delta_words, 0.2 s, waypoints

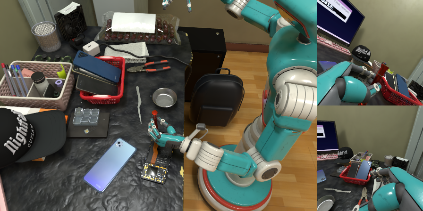R 66 408 687, -17 61 -77, -98 -5 17, 63, tips 10 -8 81, 14 69 82, 3 70 83, -8 70 80, -19 69 68. L 5 538 355, -46 -3 89, 88 13 46, 6, tips 12 -25 82, 13 -42 84, 3 -40 83, -9 -39 81, -14 -26 40. Camera 632, 2 80 60, 100 -2 0

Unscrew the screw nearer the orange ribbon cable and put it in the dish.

R right 0 tipaway 0 L away 1 ccw 10 close 6t499486494i500510497m500505498r500502499l501500500
